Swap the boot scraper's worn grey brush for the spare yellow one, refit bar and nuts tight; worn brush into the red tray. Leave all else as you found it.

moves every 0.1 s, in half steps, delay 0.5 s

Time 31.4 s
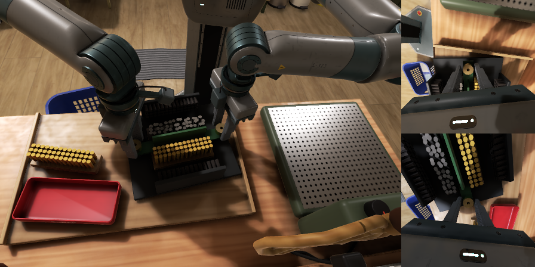C558 R471634320500600500485500401031e404555372 L526635336500600500541500409029e610569348

R502498503500406500500 L502496503500406500500e500498500
R502498503500388500500 L502496503500388500500
R502498503500378500500 L502496503500378500500e500494500
R502498503500374500500 L502496503500374500500
R502498503500372500500 L502496503500372500500e498488501
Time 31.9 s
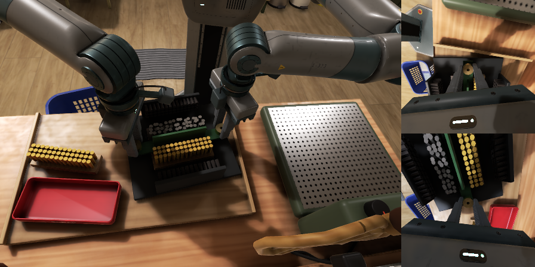C558 R471634320500600500501500400031e404556372 L526635336500600500556500417028e611569348

R502498503500372500500e506510494 L502496503500372500500
R502498503500374500500 L502496503500374500500
R502498503500374500500 L502496503500374500500
R502498503500374500500 L502496503500374500500
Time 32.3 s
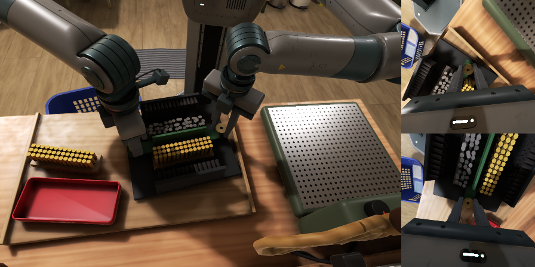C558 R471634320500600500567500426031e403558371 L526635336500600500597500475028e611567348

R502498503500372500500e506510494 L502496503500372500500
R502498503500372500500 L504496502500372500500
R502498503500372500500 L504496502500372500500
R502496503500374500500 L504496502500374500500e498490501
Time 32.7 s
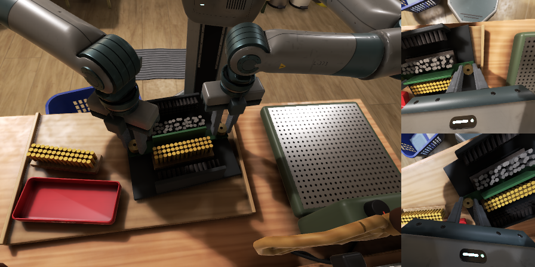C558 R471634320500600500599500486031e403559371 L526635336500600500591500542028e611565348

R502496503500374500500e503504498 L504496502500374500500
R502496503500374500500 L502494503500372500500
R501494502500372500500 L502494503500372500500
R501494502500372500500 L502494503500372500500
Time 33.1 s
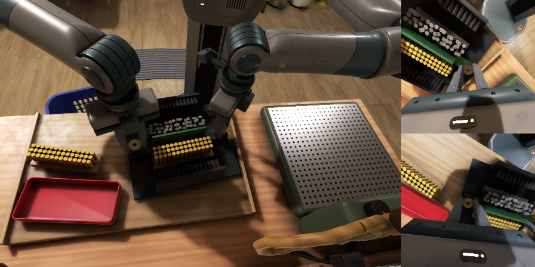C558 R471634320500600500573500568031e403561371 L526635336500600500524500597028e611565348

R501494502500376500500 L502496503500376500500e498486501
R501494502500394500500 L502496503501394502500
R502494503498416501500 L502496503501416502500
R502496503498448501500 L502496503500448500500
